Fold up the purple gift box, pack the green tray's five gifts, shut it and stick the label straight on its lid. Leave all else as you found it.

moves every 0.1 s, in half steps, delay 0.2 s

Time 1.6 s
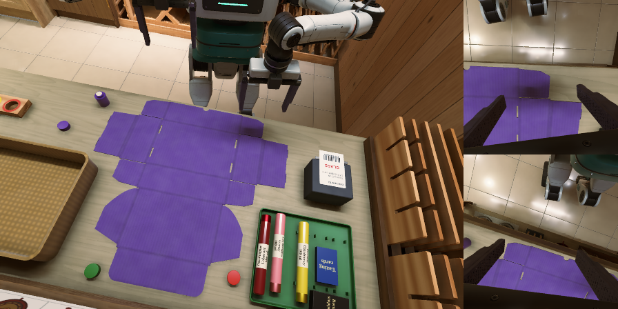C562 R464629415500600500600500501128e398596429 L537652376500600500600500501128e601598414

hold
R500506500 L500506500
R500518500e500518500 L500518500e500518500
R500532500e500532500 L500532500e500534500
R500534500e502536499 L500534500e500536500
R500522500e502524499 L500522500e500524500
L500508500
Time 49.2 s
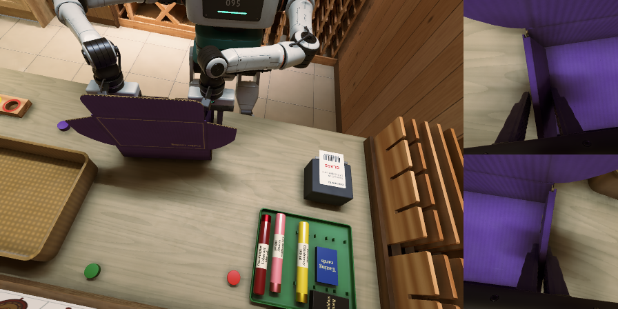C562 R430672363500599485400500501009e389612436 L497673363500599485400500501035e563619406

hold
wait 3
L498512501
L498522501
L498534501
L498546501
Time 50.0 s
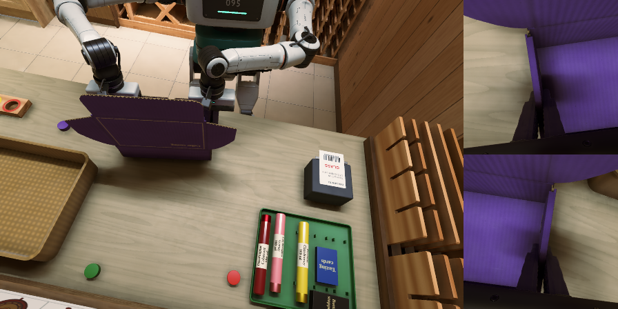C562 R429672363500599485400500501009e389612436 L497673362500599485400500501009e563619406

L498556501500500500500
L500560500
L498540501
L500512500504500498527
L498508501
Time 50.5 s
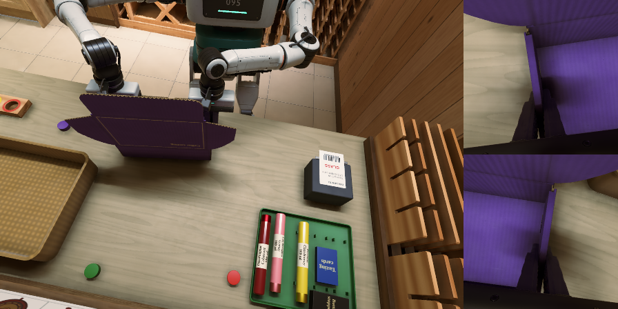C562 R429672364500599485400500501009e389612436 L497675362500599484400500501009e563620406

L498506501503500501500
hold
hold
hold
hold
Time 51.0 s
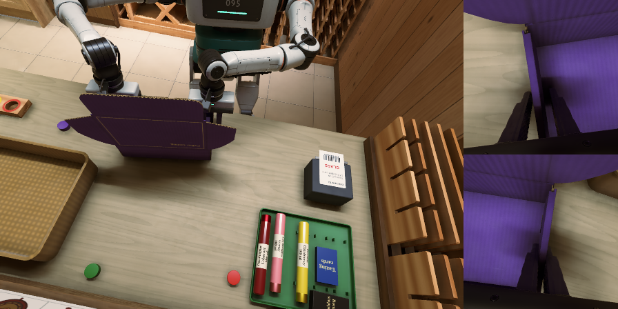C562 R429672363500599485400500501009e389612437 L497676363500599485400500501037e563620406

hold
L500466500
L502432499
L499416498
L502422499
L516434500
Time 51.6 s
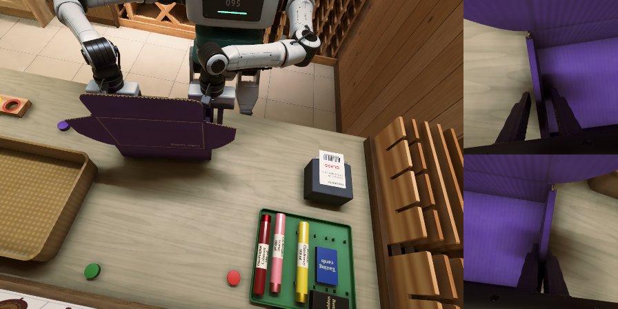C562 R429672363500599485400500501009e389612437 L497666363500599485400500501037e562614407

L529450498
L521484497
L507518501
L500534500
L499530498
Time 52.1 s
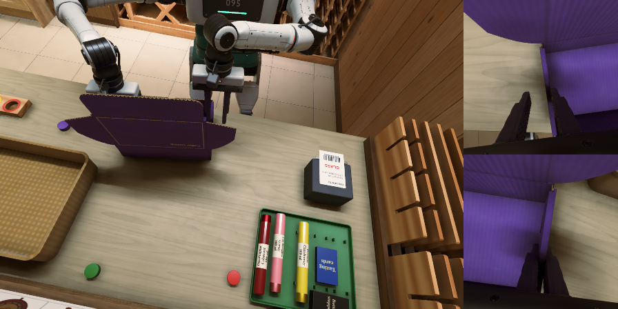C562 R429672363500599485400500501009e389612437 L501654363499599485400500501037e565609407

L500534500
L502538499
L502542499
L502546499
L504544498
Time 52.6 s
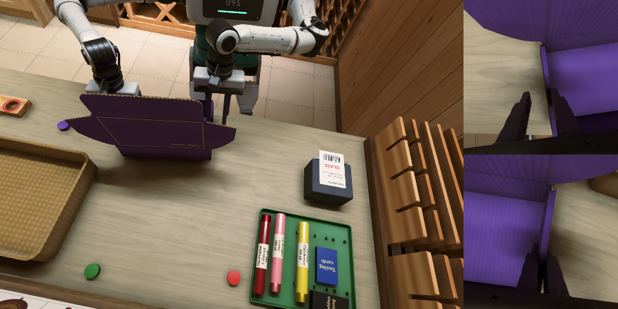C562 R429672363500599485400500501009e389612436 L501656363497599484400498501036e566610407

L504538498
L504506498
L504476498
L502470499
L500480500
